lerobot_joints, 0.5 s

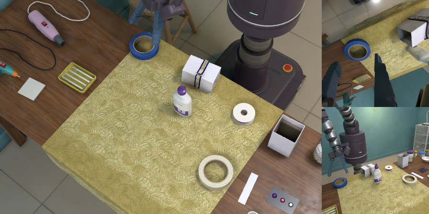R joints 39 15 15 34 -11 -4 -39, 434 -204 102, 39 10 -91, 18 97 18, 116. Torso joints 258. Camera 1160 486 1448, -34 -33 -88, -61 79 -6
{"j1.pos": 39.1, "j2.pos": 14.6, "j3.pos": 14.8, "j4.pos": 34.2, "j5.pos": -10.9, "j6.pos": -3.8, "j7.pos": -38.7, "grip.pos": 100, "t1.pos": 257.9}

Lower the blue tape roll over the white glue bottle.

{"j1.pos": 39.2, "j2.pos": 14.9, "j3.pos": 14.5, "j4.pos": 34.1, "j5.pos": -10.8, "j6.pos": -3.9, "j7.pos": -38.5, "grip.pos": 100, "t1.pos": 258.0}
